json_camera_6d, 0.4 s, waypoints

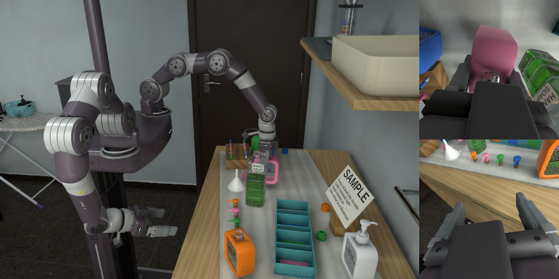R -139 263 1020, 81 17 57, 49 34 -80, 94. L 233 103 1328, 3 92 39, -27 39 -88, 58. Base. Camera 742, -3 -92 -40
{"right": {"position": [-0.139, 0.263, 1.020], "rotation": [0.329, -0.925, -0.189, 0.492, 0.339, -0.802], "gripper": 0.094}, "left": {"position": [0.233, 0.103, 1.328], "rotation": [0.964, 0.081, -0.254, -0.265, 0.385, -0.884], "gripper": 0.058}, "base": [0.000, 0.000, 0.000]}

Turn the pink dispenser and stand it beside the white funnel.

{"right": {"position": [-0.139, 0.263, 1.020], "rotation": [0.330, -0.925, -0.190, 0.492, 0.340, -0.802], "gripper": 0.094}, "left": {"position": [0.233, 0.106, 1.329], "rotation": [0.957, 0.084, -0.277, -0.288, 0.386, -0.876], "gripper": 0.048}, "base": [0.000, 0.000, 0.000]}
